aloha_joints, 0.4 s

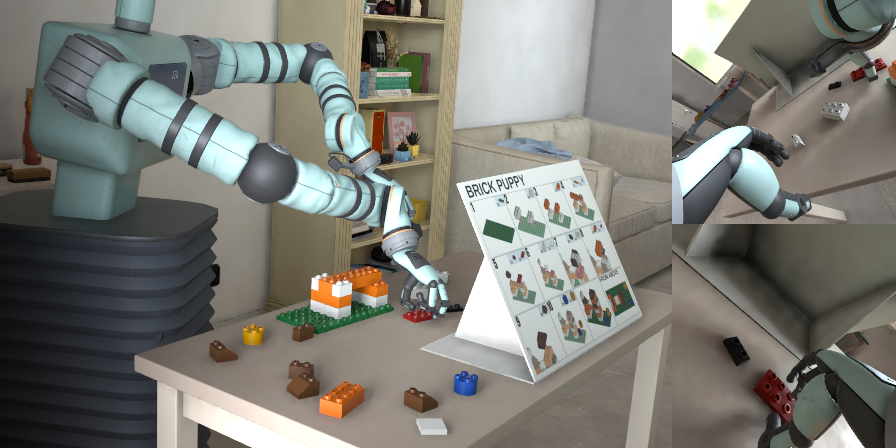R joints 74 13 -74 58 65 -104 141, 595 -42 2, 0 -1 -100, 74 -67 1, 27, tips 13 12 91, 13 67 91, 5 36 63. L joints 83 70 -93 121 56 -66 104, 500 202 101, 0 0 -100, -100 9 0, 46, tips 12 -10 104, 17 -68 105, 3 -68 105. Torso joints 216. Base. Camera 658 -1454 467, -15 96 -22, 99 17 5
[1.452, 1.224, -1.619, 2.105, 0.985, -1.146, 1.811, 0.57, 0.012, -0.010, 0.104, 0.017, -0.068, 0.105, 0.003, -0.068, 0.105, 1.293, 0.225, -1.295, 1.006, 1.126, -1.816, 2.453, 0.34, 0.013, 0.012, 0.091, 0.013, 0.067, 0.091, 0.005, 0.036, 0.063, 0.216, 0.000, 0.000, 0.000]

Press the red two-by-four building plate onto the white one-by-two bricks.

[1.452, 1.224, -1.619, 2.104, 0.985, -1.145, 1.810, 0.57, 0.012, -0.010, 0.104, 0.017, -0.068, 0.105, 0.003, -0.069, 0.105, 1.288, 0.217, -1.300, 0.990, 1.114, -1.798, 2.446, 0.34, 0.013, 0.012, 0.090, 0.013, 0.067, 0.091, 0.006, 0.036, 0.063, 0.216, 0.000, 0.000, 0.000]
